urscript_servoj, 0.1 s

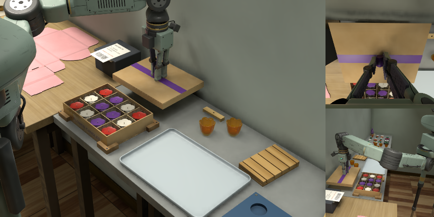R joints -34 108 88 87 72 92 -37, 769 -109 98, 0 0 -100, -30 -95 0, 16. Torso joints 588. Base. Camera -364 -751 877, 72 39 -58, 48 -88 0
servoj([-0.5919, 1.8820, 1.5424, 1.5213, 1.2598, 1.6132, -0.6386])
rq_move(222)
set_torso([0.588])
set_base([0.000, 0.000, 0.0000])

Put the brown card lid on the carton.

servoj([-0.7031, 1.9193, 1.4793, 1.6764, 1.2115, 1.6209, -0.6883])
rq_move(234)
